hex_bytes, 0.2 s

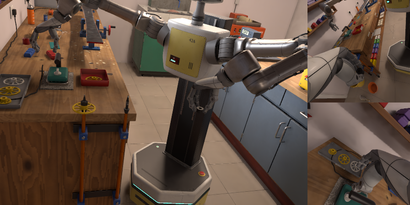R -435 402 1211, 1 100 1, -98 2 -20, 57, tips 13 14 134, 25 87 136, 6 87 136, -11 87 131. L 237 438 891, 0 100 0, 83 0 -56, 18, tips 16 -33 133, 25 -67 135, 7 -69 136, -11 -63 131. Base. Camera 1450, 6 44 89, 99 -14 0

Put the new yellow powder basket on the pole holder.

8F0A058E980E80077B73F800800800800800800800800800800800800800800800800800800F91800800800800800800800800800800800800800800800
